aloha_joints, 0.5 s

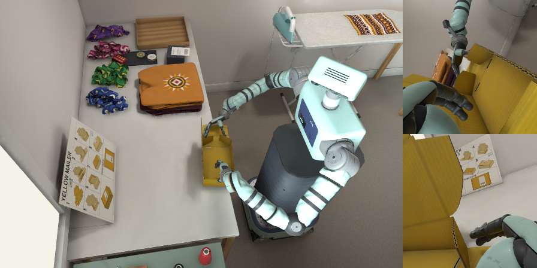R joints 9 46 -20 107 93 -25 36, 470 -171 42, 11 92 -37, 99 -12 0, 81, tips 13 -11 103, 18 89 104, 3 90 105. L joints 47 41 -33 99 105 -76 -39, 509 84 92, 30 -19 -94, 15 98 -15, 57, tips 13 -5 104, 17 -78 105, 3 -73 105. Torso joints 230. Base. Camera 754 755 1368, -13 -57 -81, -99 16 4
[0.823, 0.724, -0.576, 1.730, 1.829, -1.328, -0.678, 0.71, 0.013, -0.005, 0.104, 0.017, -0.078, 0.105, 0.003, -0.073, 0.105, 0.152, 0.802, -0.356, 1.867, 1.624, -0.435, 0.626, 1.00, 0.013, -0.011, 0.103, 0.018, 0.089, 0.104, 0.003, 0.090, 0.105, 0.230, 0.000, 0.000, 0.000]

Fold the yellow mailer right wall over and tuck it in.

[0.764, 0.568, -0.724, 1.835, 1.303, -1.210, -0.489, 0.67, 0.013, -0.006, 0.104, 0.017, -0.073, 0.105, 0.003, -0.073, 0.105, 0.155, 0.800, -0.359, 1.862, 1.622, -0.438, 0.629, 1.00, 0.013, -0.011, 0.103, 0.018, 0.089, 0.104, 0.003, 0.089, 0.105, 0.231, 0.000, 0.000, 0.000]
